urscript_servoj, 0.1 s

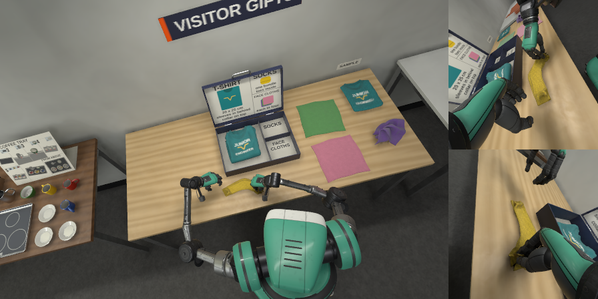R joints 62 22 -55 110 48 -83 15, 474 53 829, -4 -4 -100, 61 79 -6, 0, tips 15 38 125, 22 51 126, 4 50 125, -12 47 122, -28 49 109. L joints 55 57 -20 96 95 -91 -45, 526 289 908, 1 -1 -100, -35 94 -2, 42, tips 15 -18 124, 21 -75 126, 4 -75 125, -13 -76 122, -28 -78 109. Torso joints 165. Base. Camera -13 124 2270, 48 4 -87, -20 -97 -16
servoj([1.0873, 0.3754, -0.9643, 1.9212, 0.8385, -1.4434, 0.2634]) # right
rq_move(255) # right
set_thumb([0.015, 0.038, 0.125]) # right
set_index([0.022, 0.051, 0.126]) # right
set_middle([0.004, 0.050, 0.125]) # right
set_ring([-0.012, 0.047, 0.122]) # right
set_little([-0.028, 0.049, 0.109]) # right
servoj([0.9590, 0.9892, -0.3552, 1.6684, 1.6508, -1.5826, -0.7877]) # left
rq_move(143) # left
set_thumb([0.015, -0.018, 0.124]) # left
set_index([0.021, -0.075, 0.126]) # left
set_middle([0.004, -0.075, 0.125]) # left
set_ring([-0.013, -0.076, 0.122]) # left
set_little([-0.028, -0.078, 0.109]) # left
set_torso([0.165])
set_base([0.000, 0.000, 0.0000])

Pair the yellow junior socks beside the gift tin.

servoj([1.1174, 0.3487, -0.9698, 1.8921, 0.8562, -1.4809, 0.2578]) # right
rq_move(253) # right
set_thumb([0.019, 0.072, 0.109]) # right
set_index([0.019, 0.031, 0.117]) # right
set_middle([0.005, 0.042, 0.121]) # right
set_little([-0.028, 0.050, 0.109]) # right
set_index([0.021, -0.076, 0.125]) # left
set_little([-0.028, -0.077, 0.110]) # left
set_base([0.000, 0.000, 0.0001])
